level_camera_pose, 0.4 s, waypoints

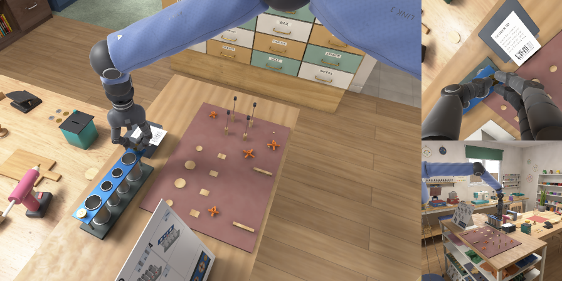R -242 763 607, -1 100 0, 95 1 32, 2, tips 0 -10 174, 15 15 177, -15 15 177. Base. Camera 909, 2 77 63, 100 -2 0
R440691402499600500595501532002t500500500i500500500m500500500 B500500500

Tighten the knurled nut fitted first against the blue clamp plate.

R439692402499600500599501512000t500507497i500493497m500492496
